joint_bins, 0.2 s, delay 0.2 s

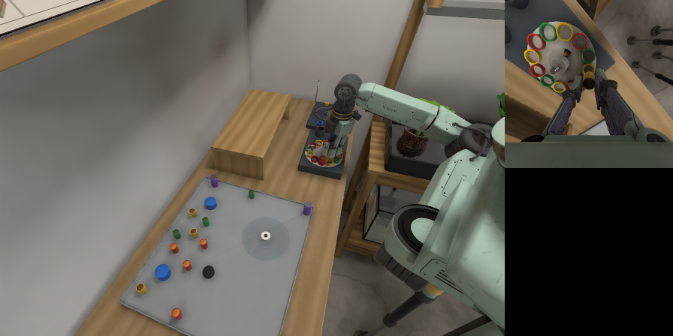R joints 96 105 -76 106 -71 99 127, 573 -301 119, 0 1 -100, -91 41 0, 20. Torso joints 618. Base. Camera 295 427 762, 49 -51 -71, -74 -67 -3

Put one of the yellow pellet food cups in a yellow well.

128 128 128 128 128 128 128 33 128 128 128 128
